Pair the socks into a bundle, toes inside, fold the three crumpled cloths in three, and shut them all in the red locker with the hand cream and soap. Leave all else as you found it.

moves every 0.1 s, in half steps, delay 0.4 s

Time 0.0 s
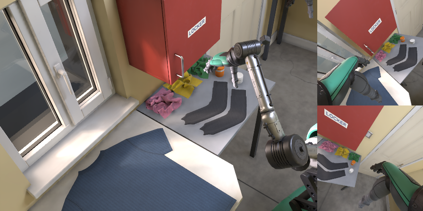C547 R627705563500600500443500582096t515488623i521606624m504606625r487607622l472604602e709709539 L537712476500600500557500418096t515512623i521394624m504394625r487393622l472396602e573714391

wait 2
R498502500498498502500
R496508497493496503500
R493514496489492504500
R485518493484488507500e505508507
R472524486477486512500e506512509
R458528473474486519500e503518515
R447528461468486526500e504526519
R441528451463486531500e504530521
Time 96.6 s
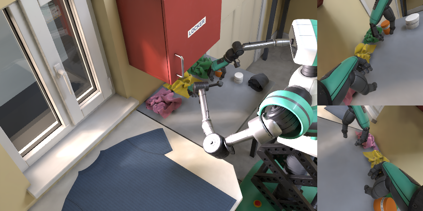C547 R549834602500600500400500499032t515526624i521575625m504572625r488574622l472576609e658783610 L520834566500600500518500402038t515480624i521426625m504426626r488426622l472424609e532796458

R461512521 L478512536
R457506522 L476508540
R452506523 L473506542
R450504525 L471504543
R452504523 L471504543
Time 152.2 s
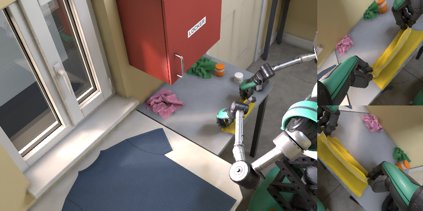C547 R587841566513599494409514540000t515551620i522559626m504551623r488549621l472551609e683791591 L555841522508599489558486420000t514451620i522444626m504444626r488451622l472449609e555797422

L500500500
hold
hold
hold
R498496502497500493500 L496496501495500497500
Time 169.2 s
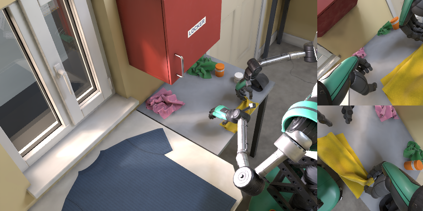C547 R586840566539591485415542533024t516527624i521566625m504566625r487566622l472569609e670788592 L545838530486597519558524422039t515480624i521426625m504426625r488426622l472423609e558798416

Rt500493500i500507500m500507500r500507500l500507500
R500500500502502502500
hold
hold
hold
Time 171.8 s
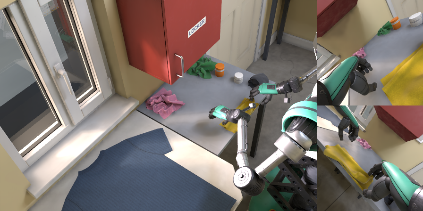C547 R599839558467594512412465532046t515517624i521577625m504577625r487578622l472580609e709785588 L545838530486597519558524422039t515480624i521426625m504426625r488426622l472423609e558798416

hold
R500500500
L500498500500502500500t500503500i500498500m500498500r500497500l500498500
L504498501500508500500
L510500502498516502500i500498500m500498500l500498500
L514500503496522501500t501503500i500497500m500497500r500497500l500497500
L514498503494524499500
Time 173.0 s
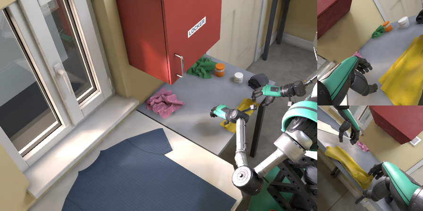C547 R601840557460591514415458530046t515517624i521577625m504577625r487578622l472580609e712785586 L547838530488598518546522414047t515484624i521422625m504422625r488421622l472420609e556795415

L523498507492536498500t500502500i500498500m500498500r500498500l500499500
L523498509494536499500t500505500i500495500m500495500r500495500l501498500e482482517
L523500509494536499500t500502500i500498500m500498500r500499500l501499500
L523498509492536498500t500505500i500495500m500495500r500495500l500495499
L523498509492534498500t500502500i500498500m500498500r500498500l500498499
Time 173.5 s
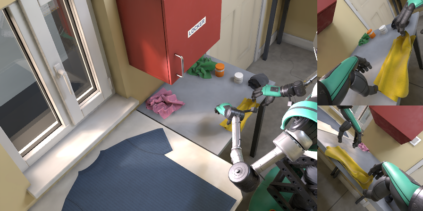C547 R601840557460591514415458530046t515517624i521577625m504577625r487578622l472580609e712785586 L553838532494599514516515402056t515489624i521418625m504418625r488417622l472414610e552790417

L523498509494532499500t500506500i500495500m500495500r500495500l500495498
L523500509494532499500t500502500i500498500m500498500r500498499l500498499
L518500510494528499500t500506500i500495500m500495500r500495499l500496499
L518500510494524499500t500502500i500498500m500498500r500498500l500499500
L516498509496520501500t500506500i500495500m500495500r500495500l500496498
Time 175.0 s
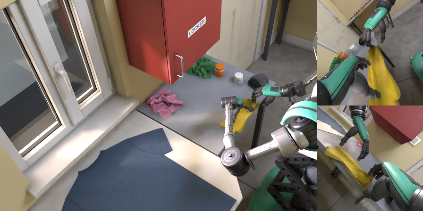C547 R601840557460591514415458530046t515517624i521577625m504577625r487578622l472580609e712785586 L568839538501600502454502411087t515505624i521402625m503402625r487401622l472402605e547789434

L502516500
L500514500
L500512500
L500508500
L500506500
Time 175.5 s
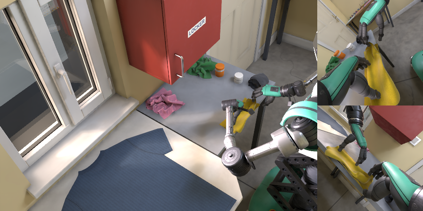C547 R601840557460591514415458530046t515517624i521577625m504577625r487578622l472580609e712785586 L569846540501600502454502411087t515505624i521402625m503402625r487401622l472401605e549792435

hold
hold
R503496505500498500500
R505492507500496498500
R508488510499496496500
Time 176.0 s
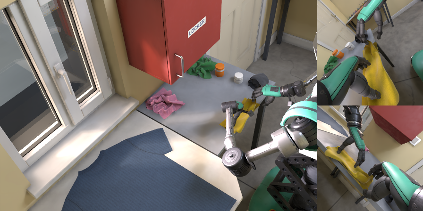C547 R601840557460591514415458530046t515517624i521577625m504577625r487578622l472580609e712785586 L569848540501600502454502411088t515505624i521402625m503402625r487401622l472401605e549793435

R510486512499494496500
R509486514499494496500
R509486514499494496500
R508488510 Lt501499500
R507490507498496498500
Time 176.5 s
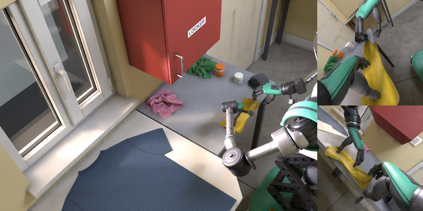C547 R602838559462591513413459528046t515517624i521577625m504577625r487578622l472580609e714782587 L569849540500600502454502411088t515505624i521402625m504402625r487401622l472401605e549793435

hold
hold
hold
hold
hold
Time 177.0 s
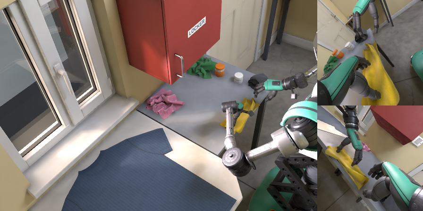C547 R605835561464593510411462525046t515517624i521577625m504577625r487578622l472580609e717775588 L569849540500600502454502411088t515505624i521402625m504402625r487401622l472401605e549793435

R498500498501496496500t500498500i500501500m500501500r500501500l500501500
R497500495499490494500t500497500i500502500m500502500r500502500l500503500
R493500494500484492500t500495500i500505500m500505500r500505500l500505500
R493500493500480490500t500498500i500502500m500502500r500502500l500502500
R494500491500478488500t500495500i500505500m500505500r500505500l501504500
R492502490500478488500t500498500i500502500m500502500r500502500l501502500 Lt501499501
R490502490498478487500t500494500i500506500m500506500r500506500l501503500
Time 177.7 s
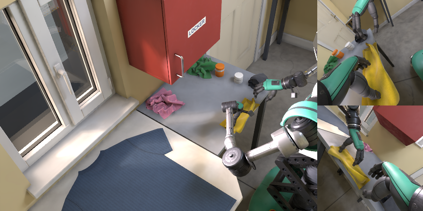C547 R604835561466594508408465520049t515515624i521579625m504579625r487579622l472582609e717774589 L569849540500600502454502411088t515505624i521402625m504402625r487401622l472401605e549793435

R492502490498478487500t500498500i500502500m500502500r500502500l500501500
R492502490498478487500t500494500i500506500m500506500r500506500l500505499
R492502490500478490500t500498500i500501500m500502500r500502500l500503500
R492504490500482490500t501494500i500506500m500506500r500506500l500506498e477496512
R493506493500486492500t501498500i500502500m500502500r500502500l500501500
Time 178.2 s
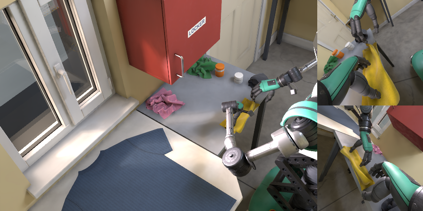C547 R602836558476597502403476501061t515509624i521585625m504585625r487585622l473587609e714774591 L569848540500600502454502411087t515504625i521402625m504402625r487401622l472401605e549793435

R493504493499488494500t500494500i500506500m500506500r500506500l500505498
R497506495499492496500l499505498 Lt500500499
R496510497t500496500
R496516497
R498524498
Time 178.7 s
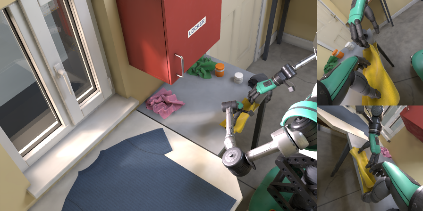C547 R601838555485599498402485484072t515504624i521590625m504590625r487591622l473591609e708773593 L569848540500600502454501411087t515504625i521402625m504402625r487401622l472401605e549793435

R498528498
R499530496
R500530498
R500524500 Lt501500501
R500518500
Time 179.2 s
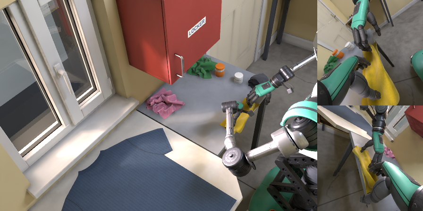C547 R600842554486599497403486482080t515499624i521594625m504594625r487595622l472596607e706776593 L569849540500600502454502411088t515505624i521402625m504402625r487401622l472401605e549793435

hold
R500504498 Lt500499500
hold
hold
hold
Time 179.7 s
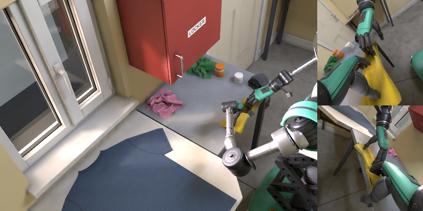C547 R600849554486599497403486482080t515499624i521594625m504594625r487595622l472596607e704779593 L569848540500600502454502411088t515505625i521402625m504402625r487401622l472401605e549793435

R502498502
R505498507
R508500510
R511500508
R512500511
R514500511 Lt501500500
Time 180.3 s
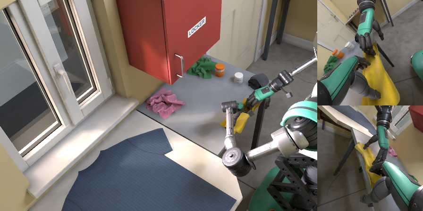C547 R600849554486599497403486482080t515499624i521594625m504594625r487595622l472596607e705779593 L569849540500600502454502411087t515505624i521402625m504402625r487401622l472401605e549793435

R514500513
R514500513
R516498513
R518498514
R518500514
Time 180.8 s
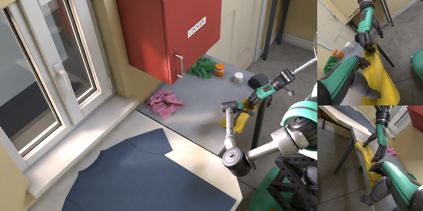C547 R603849557486599497403486482080t515499624i521594625m504594625r487595622l472596607e708776592 L569849540500600502454502411088t515505624i521402625m504402625r487401622l472401605e549793435

R516500513
R516500511
R516500511
R516500511
R514500511
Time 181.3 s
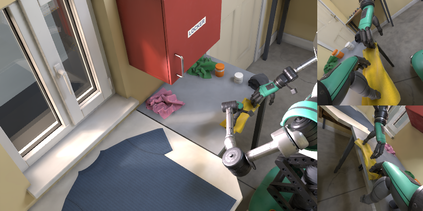C547 R608849561486599497403486482080t515499624i521594625m504594625r487595622l472596607e712772592 L569849540500600502454502411088t515505624i521402625m504402625r487401622l472401605e549793435

R515496507
R515492507
R517486507 Lt500499501
R517482506
R518480504
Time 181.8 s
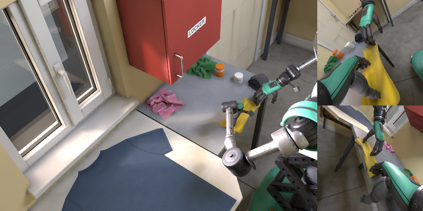C547 R612849564486599497403486482080t515499624i521594625m504594625r487595622l472596607e715769591 L569849540500600502454502411088t515505624i521402625m504402625r487401622l472401605e549793435

R516478503
R512482502 Lt500501500r500501500l500501500
R508486502 Lt500496500i500503500m500502500r500506500l500505502
Lt500491501i500506501m501503500
R502498500 Lt500486502i499508501m501505500
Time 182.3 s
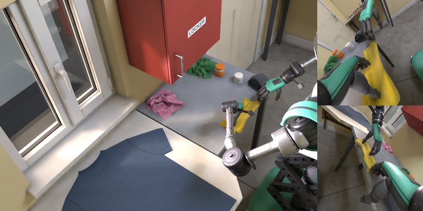C547 R617844565486599497403486482080t515499624i521594625m504594625r487595622l472596607e720764589 L569848540500600502454502411087t515504625i521402625m504402625r487401622l472401605e549793435

Lt501489501r500503500l499499500
Lt501495500i500501500m500502500
Lt501500499r500502500l499499500
Lt500502499r500502500
Lr500502500l500502501
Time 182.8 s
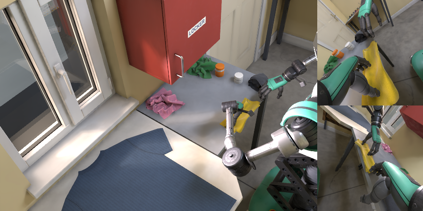C547 R618842565486599497403486482080t515499624i521594625m504594625r487595622l472596607e722761588 L568848539500600501454501411076t514498626i521409626m504406625r487407622l473409609e549793435

L500498500t500501500i500499499r500501500l501500500
L500494500t501502500i500498499m500499500r500498500l500498499
L500486500t501507499i500493499m500494500r500491500l500492497
L500480500t500505499i500495500m500498500r500494500l500495498
L500472500500498500500i500496500m500497500r500494500l500494497
L498468500500496500500t500499500i500501500m500501500r500499500l500498499
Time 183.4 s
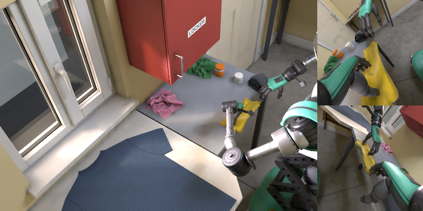C547 R618842565486599497403486482080t515499624i521594625m504594625r487595622l472596607e722761588 L569848540500600501454501411075t514498625i521409626m504407625r488410622l472409609e549793435

L496464499500490500500t500499500
L494460499500486500500i500501500l499500500e491480492
L492462498500486500500t500497500i500501500r500503500
L494468499500488500500t500491501i500504501m500502500
L498482500500490500500t500496500i500502500m500501500r500502500
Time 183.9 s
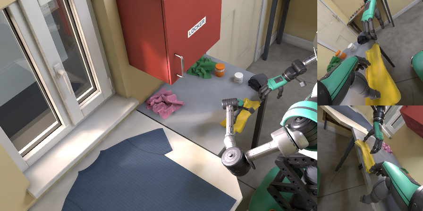C547 R618842565486599497403486482080t515499624i521594625m504594625r487595622l472596607e722761588 L568843540500600502456502410085t515503624i521403625m504403625r487402622l473405607e548791435

L498492500t500501500m500501500
hold
hold
R500496500t500501500i500499500m500499500l500499501 L500500502t500501500l500499500
R497486504496506499500t500504500i500498500r500498500 L488498508500500502500t500498500i500501500r500502500
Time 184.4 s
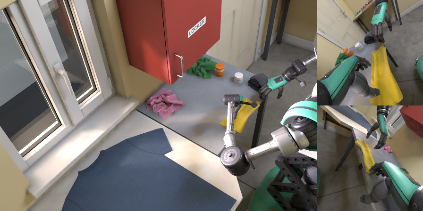C547 R618842565486599497403486482080t515499624i521594625m504594625r487595622l472596607e722761588 L567834539500600502467502406076t515496625i521407626m504405625r488405622l472407608e547788433

R493476505493510496500t500509501i500495501m500497500r500497500l500498501 L472498517501498506500t500490501i500505501m500503500r500504500l500501500
R488464508489516496500t500503500i500498500m500499500 L458496524502494509500t500497500i500504500m500504500
R485456511485520495500t500509500i500495500m500496500r500497500l500499501 L449496530502494511500t500489500i500507500m500504500r500504500l500503501
R485452513480524496500t500498499i500500499m500498500 L440496535502494513500t500502499i500499499m500502500r500502500
R483454515480524496500t500503500i500499500m500498500r500497500l500498501 L435498538503492515500t500499500i500503500m500505500r500504500l500503501
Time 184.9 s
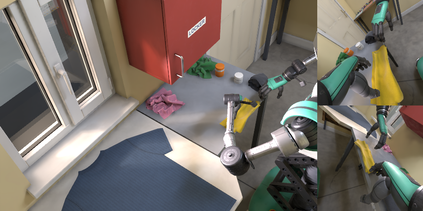C547 R618841566486599496402486484078t515500624i521593625m504594625r487595622l472595607e723760588 L566834540500600502467502406079t515500625i521406625m504405625r488405622l472406608e547788434

R478458516480524496500t500497500m500498500 L431498537505492517500t500494500i500505500
R478466516480522496500t499500500i500498500m500497500r500498500l500497501 L431498537505492517500t500499500i500503500m500502500r500502500l500504501
R474472517482522498500t500503500m500499500r500498500 L434496536503492515500m500501500r500503500
R469478520482522500500t500510500i500495500m500499500r500497500l500497501 L436498534503492515500t500492499i500505500m500505500r500504500l500503500
R464480525479522502500t500501500i500499500l500499500 L436500532503492515500t500499500i500503500m500502500r500502500
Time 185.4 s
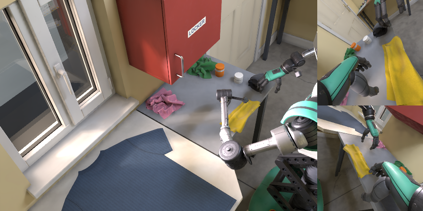C547 R614830568488598484401489504068t515507624i521589625m504590625r487590622l472592608e723758588 L551833549489599503472500404068t515493625i521411625m504410625r488411622l472410609e546787441

R460482527477522502500t500508500i500494500m500496500r500497500l500498500 L437504530503494517500t500496500i500503500r500504500l500503500e498492530
R454482527477524503500t500497500i500499500 L435508528503494517500t501486498i500509499m500505499l500502500e498492530
R452484527479524504500t500499500i500498500m500498500r500498500l500498500 L433512527503494517500t500499500i500502500m500503500l500503500e502496531
R452486527478522506500m500497500 L433514527505494517500t500499500i500501500m500502500r500502500e505498534
R454488525480522506500t500500499i500498500r500498500l500498500 L434514525505492517500t500506501i500499501m500503501r500503500l500503500
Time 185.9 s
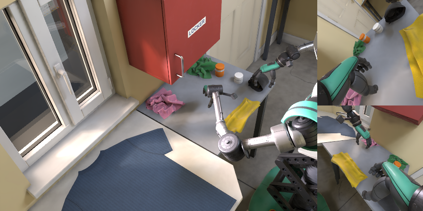C547 R607822573485594469404493526059t515513625i521585625m504588625r487587622l472588609e720760590 L533833559475597505479500402054t515486624i521418625m504416625r488416622l473415609e546786450

R456490524483520505500t500503500m500499500r500498500 L440514523503494515500t500502500
R461492521485516505500t501511499i500494500m500498500r500497500l500498500 L449514520502496513500t500499500i500502500m500502500r500502500l500502500
R470494516487514505500t500502500i500499500m500499500l500498500 L458512516502496511500r500502500l500502500
R477496512491510504500t500510499i500494500m500496500e485502505 L471508511502496509500t500492499i500504499m500502499r500502500
R489498506496506501500t499495500i500501500m500498500 L485504505t500498500i500502500m500501500
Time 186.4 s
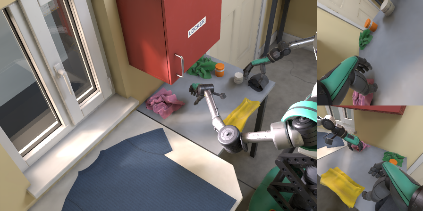C547 R593818580473585454412497547057t515511624i521583625m504583625r487584622l472585609e712765593 L514836566461592505486500401048t515483624i521421625m504419625r488420622l472418609e547785459

Lt500501500i501500500m500502500
Li500499500
R500498500 Li500499500
Lm500501500r500501500
L494506499
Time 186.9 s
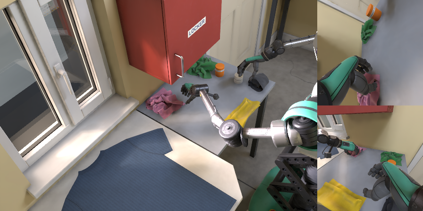C547 R586816584465579449417500556044t515520624i521578625m504580625r487581622l472583609e707767595 L504838570454589505489500401040t515479624i521425625m504422625r488423622l472421609e549785465

L486512499l500501500
L480518500500500498500t500499500i500501500m500501500
L475520501t500500501i499500500m499500500r500501500l500501500
L473522501500500498500t500495500i500502500m500501500l500501500
L476522499501500496500t500499500m500501500r500501500l500501500
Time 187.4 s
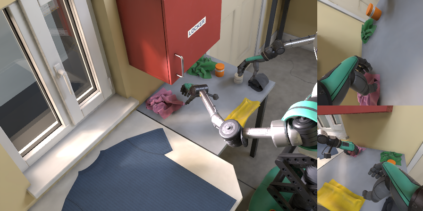C547 R586816584465579449418500557052t514513624i521580625m504580625r487581622l472583609e707767595 L504839570454588505489500401043t515482624i521424625m504424625r488424622l472421609e549785466

L478518498
L484512501
L492508500498500500500
hold
hold
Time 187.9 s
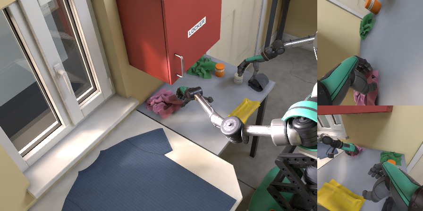C547 R586816584465579449418500557052t514513624i521580625m504580625r487581622l472583609e707767595 L497845570456590505489500401039t515479625i521426625m504425625r488425622l472423609e552785471

hold
Lt500497500i500502500m500502500r500503500l500503500
Lm500501500
Lt501492499i500504500m500502500
Lt500499500i500501500m499500500
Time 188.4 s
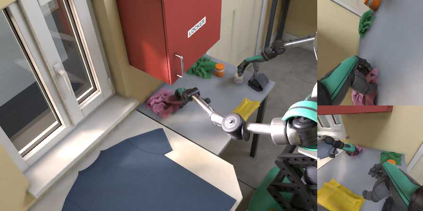C547 R586816584465579449418500557052t514513624i521580625m504580625r487581622l472583609e707767595 L495847570456590505489500401040t515481624i521426625m504425625r488425622l472423609e553785474

Lt500496499i500503500m500502500r500503500l500503500
Lt499500500l500502500
Li500501500m501500500l500502500
Lt500495500i500502500m500501500
Lt500498500i500502500m500505500r500502500l500503500
Lm500505500
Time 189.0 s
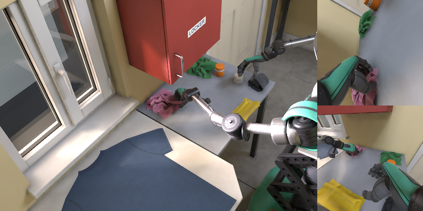C547 R586816584465579449418500557052t514513624i521580625m504580625r487581622l472583609e707767595 L495847570456590505489500401033t515476624i521429625m504427625r488428622l472426609e553785474

Lm500499500
Lt500496500i500503500m500499500
Lt500500501i500502500m500502500r500502500l500502500
Lt500498500i500503500m500505500r500503500l500503500
Li500501500m500505500
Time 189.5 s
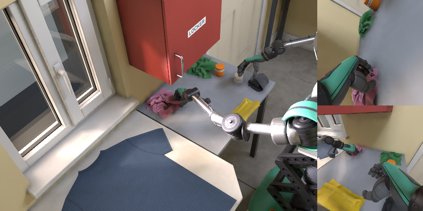C547 R586816584465579449418500557052t514513624i521580625m504580625r487581622l472583609e707767595 L495847570456590505489500401025t515473624i521433625m504432625r488432622l472430609e553785474

Lt500496499i500502500m500499500
Lt500499500i500502500m500502500r500502500l501503500
Li500501500m500501500r500505500l501505500
Lt500496499i500502499m500503499r500505500
Lt501491498i500505499m500503499r500505500l500504500
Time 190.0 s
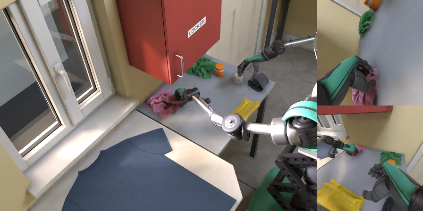C547 R586816584465579449418500557052t514513624i521580625m504580625r487581622l472583609e707767595 L495847570456590505489500401021t515471624i521436625m504434625r488435622l472433609e553785474

hold
hold
Lt500497499i500502499m500502500r500502500l500502500
Lm500502500
Lt500498500i500501500
hold
